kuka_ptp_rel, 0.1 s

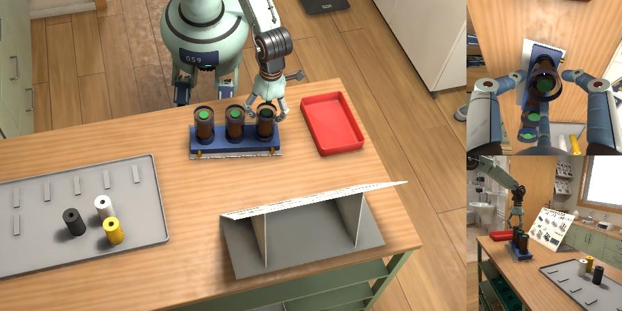R joints -30 25 86 -5 62 37, 461 263 153, 1 0 -100, 100 -9 1, 65, tips 0 -40 147, 35 20 147, -35 20 147. Torso joints 269. Base. Camera 1392 249 1276, -56 -5 -83, -10 99 1

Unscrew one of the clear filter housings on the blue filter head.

PTP_REL {A1 0.04, A2 -0.17, A3 0.22, A4 0.06, A5 -0.19, A6 12.77}
GRIP(64.9)
